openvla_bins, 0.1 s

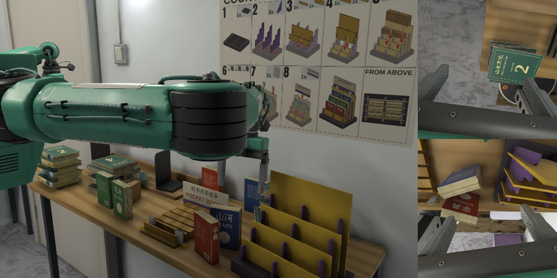R 78 111 837, -7 99 13, 88 12 -46, 94. L -636 -150 1420, 1 97 24, 73 16 -67, 110. Base. Camera 1283, -1 -97 -24

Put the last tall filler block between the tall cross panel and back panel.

115 126 141 129 112 123 219 128 128 128 128 128 128 255 128 128 128
